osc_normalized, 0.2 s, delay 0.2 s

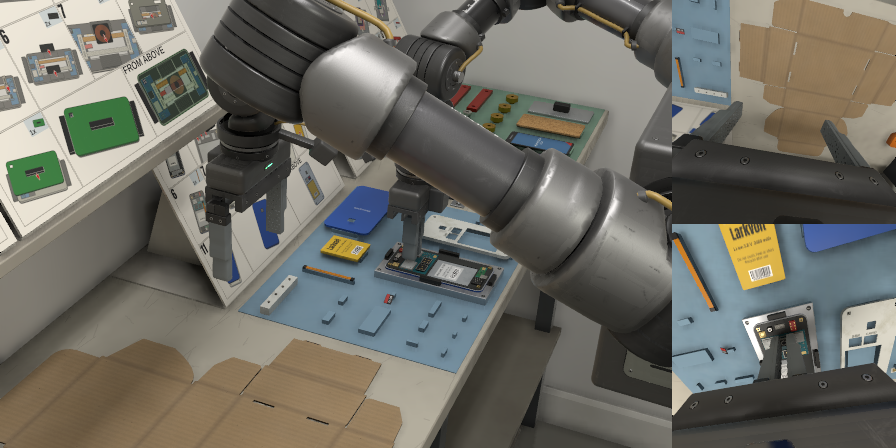R 476 -229 34, 0 0 -100, 3 -100 0, 9. L 537 147 215, 0 0 -100, 0 100 0, 110. Base. Camera 17 1048 823, 36 -79 -49, -90 -43 4

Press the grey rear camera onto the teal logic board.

[-0.001, 0.001, -0.003, 0.000, 0.000, 0.000, 1.00, 0.000, 0.000, 0.000, 0.000, 0.000, 0.000, -1.00, 0.000, 0.000, 0.000]
